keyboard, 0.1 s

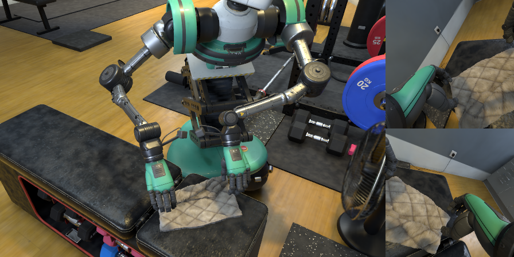R -70 717 600, 6 100 3, 32 1 -95, 44, tips 15 17 125, 21 76 126, 4 77 125, -12 77 121, -28 79 109. L 123 724 667, -8 100 1, -32 -3 95, 45, tips 15 -17 124, 21 -77 125, 4 -77 125, -12 -77 121, -28 -79 109. Camera 1268, 1 59 80, 100 -1 0

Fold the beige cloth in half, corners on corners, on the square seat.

R> f8 s9 e1 z4 index 0 1 0 ring 0 1 0 little 0 1 0 L> d5 f8 s13 e1 z4
